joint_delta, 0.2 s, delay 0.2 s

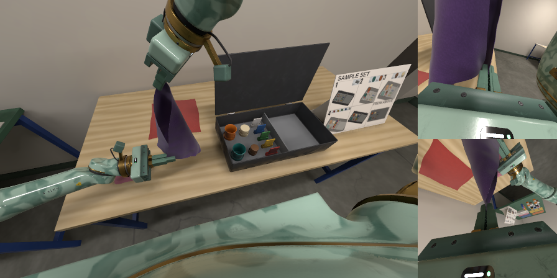R joints 138 26 -112 117 -86 48 -163, 421 21 422, 32 51 -80, -85 52 0, 2. L joints 60 53 -96 106 -8 39 -142, 366 53 179, 1 -100 -7, -100 -1 0, 2. Torso joints 379. Base. Head -14 55. Camera 122 -17 605, 56 -14 -82, -24 -97 0

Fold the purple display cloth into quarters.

R517490490506486509554498 L517509490515493484519498 B500500500
